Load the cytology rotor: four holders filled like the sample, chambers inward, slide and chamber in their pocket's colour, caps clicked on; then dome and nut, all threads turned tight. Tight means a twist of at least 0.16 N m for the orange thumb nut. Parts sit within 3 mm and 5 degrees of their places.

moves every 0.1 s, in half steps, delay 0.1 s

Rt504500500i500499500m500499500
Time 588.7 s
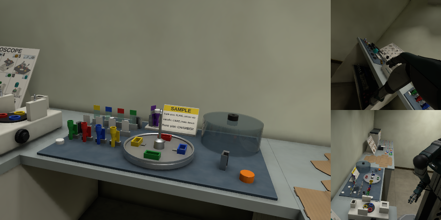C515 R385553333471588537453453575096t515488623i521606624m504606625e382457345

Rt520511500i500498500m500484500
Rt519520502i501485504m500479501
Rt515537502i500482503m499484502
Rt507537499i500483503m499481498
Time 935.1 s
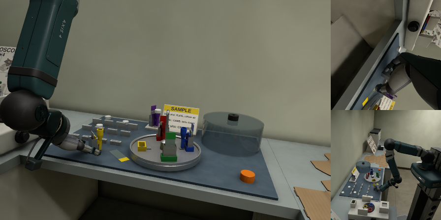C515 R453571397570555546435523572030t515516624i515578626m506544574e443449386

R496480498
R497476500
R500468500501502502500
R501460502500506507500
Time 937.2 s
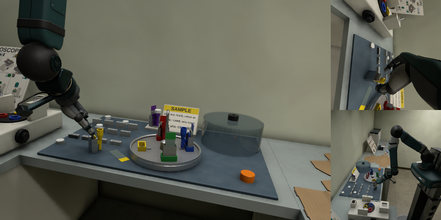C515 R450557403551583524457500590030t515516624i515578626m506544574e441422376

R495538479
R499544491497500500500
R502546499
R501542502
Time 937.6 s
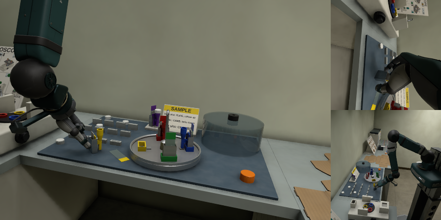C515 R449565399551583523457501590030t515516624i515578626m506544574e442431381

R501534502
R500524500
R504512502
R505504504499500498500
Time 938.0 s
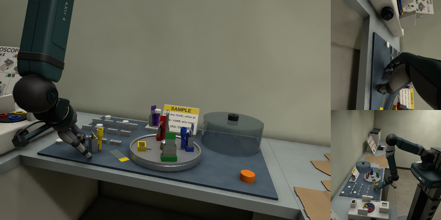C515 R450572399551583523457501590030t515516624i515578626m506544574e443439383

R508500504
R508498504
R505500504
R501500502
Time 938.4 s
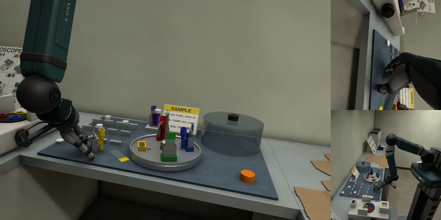C515 R451572400552583522457502590030t515516624i515578626m506544574e443439383

R496496498
R494490495
R494480495
R496470498
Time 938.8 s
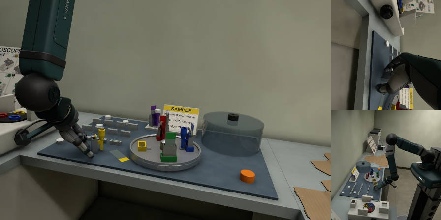C515 R450571400551583523457502590030t515516624i515578626m506544574e443438383

R497464500
R497462500500500500500
R498464497
R498468497
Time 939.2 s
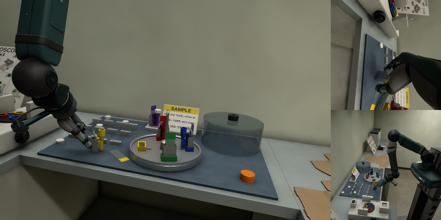C515 R449563399551583523456502590030t515516624i515578626m506544574e442431380

R500480500
R500492500
hold
hold
hold
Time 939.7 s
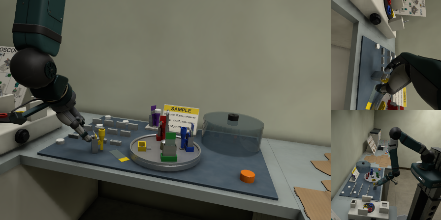C515 R449559399551583523456502590030t515516624i515578626m506544574e441426378

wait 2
R498500514500502503500t500501500i500499500
R494502526501502504500
R498508531500504507500
R504516529500506507500
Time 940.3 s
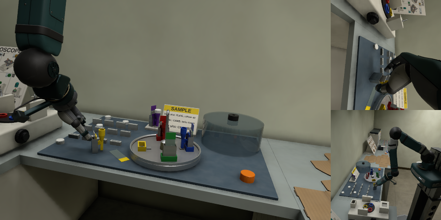C515 R449560403549584523457501590029t515516624i515577626m506544574e441426378

R514522522501506504500
R519526513500506503500
R517522507498506501500
R512518503
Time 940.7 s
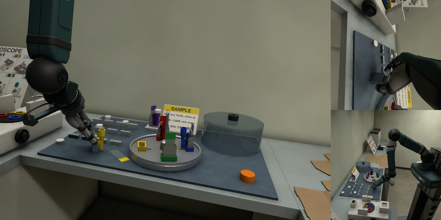C515 R452565407548586520462500592029t515517624i515577626m506544574e442429379

R507510503
hold
hold
Rt500505500i500495500
hold
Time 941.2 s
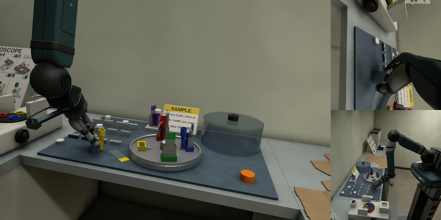C515 R453567407548586519463500593029t515517624i515577626m506544574e444431380

Rt500505500i500494500
Rt500504500i500494500
Rt500504500i500494500
Rt500504500i500494500
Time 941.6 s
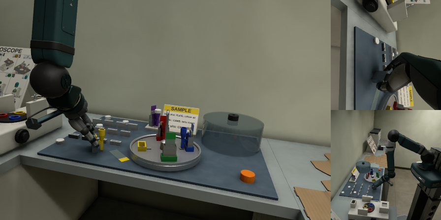C515 R453567407548586519463500593020t515522625i515570626m506544574e444431380

Rt500501500i500498500
Rt501505499i501494499m500500499
Rt501508498i501491498m500500497
hold
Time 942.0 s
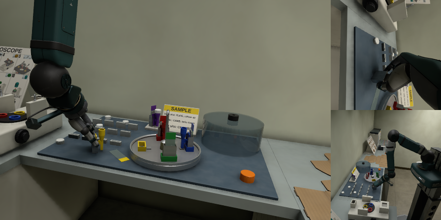C515 R453567407548586519463500593018t515523625i515569626m506544574e444431380

Rt501510498i501490497m500500497
Rm500500497
Ri501491498m500500497
R500496500t500509498m500500497
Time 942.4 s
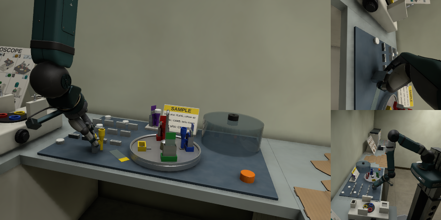C515 R453567407548586519463500593017t515523624i515568625m506544570e444431380

R500484500
R503468500501502502500m500500497
R516450501501506502500
R532440499501510502500
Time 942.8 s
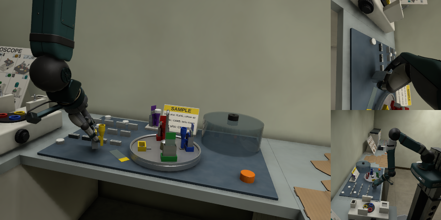C515 R453562407548586519464500593017t515524624i515568626m506544566e443428379

R553448499500514500500m500500497
R572464500500516497500
R582482500500518497500
R584494501500518497500m500501499
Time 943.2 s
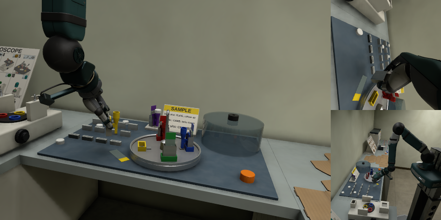C515 R463553407549586515472499596017t515524624i515568626m506544564e448418371

R586502500500518497500
R582508498499516496500
R563520499499512498500
R542528500499508498500
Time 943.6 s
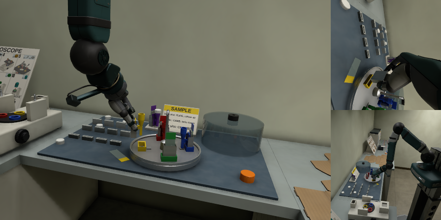C515 R482553407553585508485500599018t515524624i515568626m506545563e458418368

R522520499
hold
hold
hold
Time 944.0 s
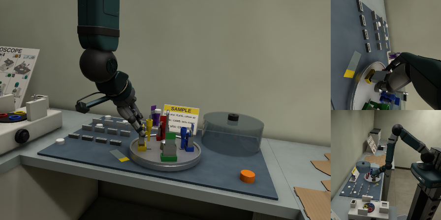C515 R486557407553584506488500599018t515524624i515568626m506545563e462422368

hold
hold
hold
R500504500497498500500
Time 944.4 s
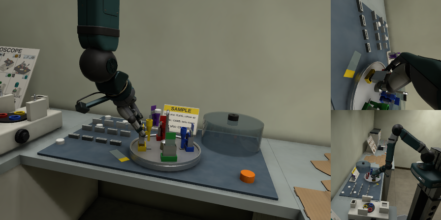C515 R486557407553584506488500599018t515524624i515568626m506545563e462422368

R500508503496498501500
R500512503
R501512502
R500512500
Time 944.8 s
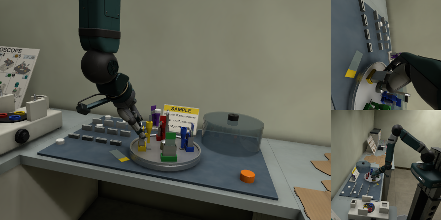C515 R486559407553585505487502599018t515524624i515568626m506545563e462423369

R502512499
R502512499
R502510499
hold
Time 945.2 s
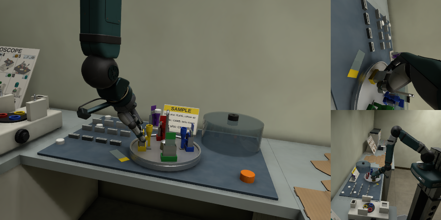C515 R486561407553585505487502599018t515524624i515568626m506545563e462426370

hold
hold
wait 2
R499500498
hold
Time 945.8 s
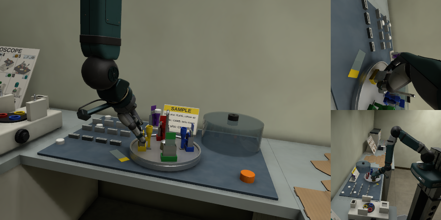C515 R486562407553585505487502599018t515524624i515568626m506545563e463426370

hold
hold
Rt500504499i500495499
Rt501500500i500499500
Rt500498500i500502500
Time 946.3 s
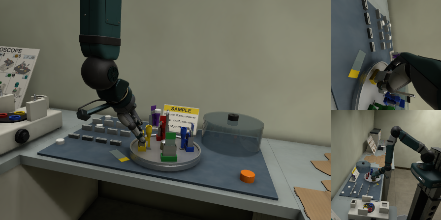C515 R486562407553585505487502599018t515524624i515568626m506545563e463426370

Rt500496500i500504500
Rt500494500i501507500m500499503
Ri500506500m500499506
Rt500498500i500503500m500500507
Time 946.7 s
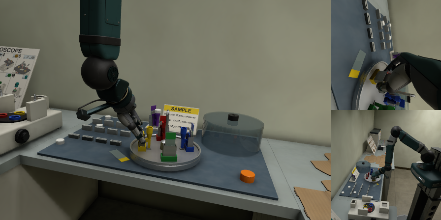C515 R486562407553585505487502599023t515520624i515572626m506544563e463426370

Rm500500506
Rm500500506
hold
hold
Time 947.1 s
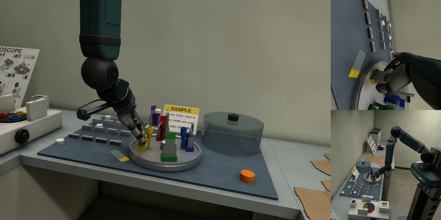C515 R486562407553585505487502599027t515518624i515576626m506544571e463426370

R500482500
R499462498498500501500
R489446495492498503500
R477444492483494507500
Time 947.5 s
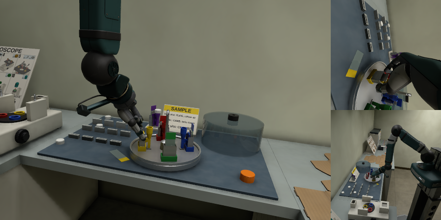C515 R486558407553585505487502599027t515518624i515576626m506544574e462422369

R459456490468488513500
R446476490452482519500
R445500493444480521500
R452522498439478522500
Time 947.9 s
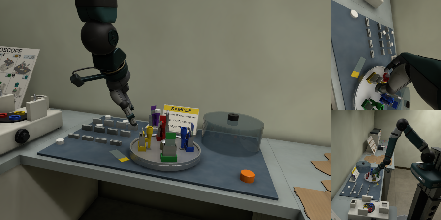C515 R478549404546588490478522595027t515518624i515576626m506544574e454410362

R466546505439478522500
R480560510445480520500
R491562509459486515500
R496552505474492509500
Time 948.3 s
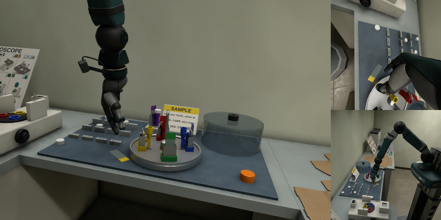C515 R471557403537584459459554573027t515518624i515576626m506544574e452418370

R498530501488496504500
hold
R500502500
hold
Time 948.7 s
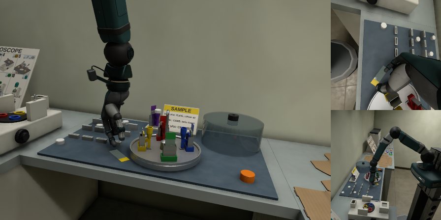C515 R470564404535580451453560565027t515518624i515576626m506544574e454427375

hold
hold
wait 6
R498506501
R500514503
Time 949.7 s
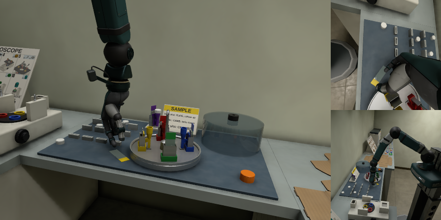C515 R470564404535580451454560565027t515518624i515576626m506544574e454427375

R501516502
R500514500
R500512500
R500508500
